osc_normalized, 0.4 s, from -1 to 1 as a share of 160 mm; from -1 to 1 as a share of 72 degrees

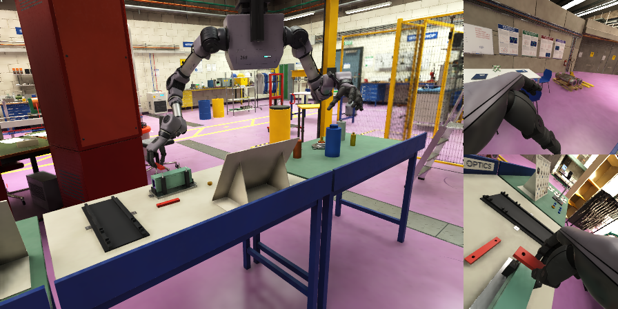R 191 -531 155, 1 1 -100, 53 -85 0, 16, tips 15 30 124, 22 61 125, 5 61 125, -12 43 56, -28 40 51. L 459 262 427, 40 -63 -66, -92 -32 -24, 96, tips 15 12 123, 26 -105 124, 5 -106 125, -16 -106 122, -40 -102 103. Base. Camera 1521 -317 569, -95 11 -28, 13 99 -4

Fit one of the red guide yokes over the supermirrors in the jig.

[-0.011, -0.001, -0.085, -0.014, 0.002, 0.015, 0.98, 0.000, 0.000, 0.000, 0.000, 0.000, 0.000, 0.000, 0.000, 0.000, 0.000, 0.000, 0.000, 0.000, 0.000, 0.000, 0.000, 0.000, 0.000, 0.000, 0.000, 0.000, -1.00, 0.000, 0.000, 0.000, 0.000, 0.000, 0.000, 0.000, 0.000, 0.000, 0.000, 0.000, 0.000, 0.000, 0.000, 0.000, 0.000, 0.000, 0.000]
